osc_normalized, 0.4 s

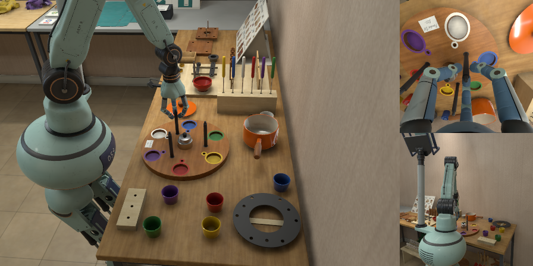R 303 152 118, 3 -1 -100, 71 70 1, 17, tips 0 -18 146, 14 8 147, -14 8 146. Base. Camera 518 -928 882, -9 78 -62, 100 9 -3

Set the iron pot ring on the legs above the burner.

[0.000, 0.000, 0.025, 0.000, 0.000, 0.000, 0.63, 0.000, -0.005, 0.000, 0.008, 0.007, -0.001, -0.006, 0.004, 0.000, 0.000, 0.000, 0.000]
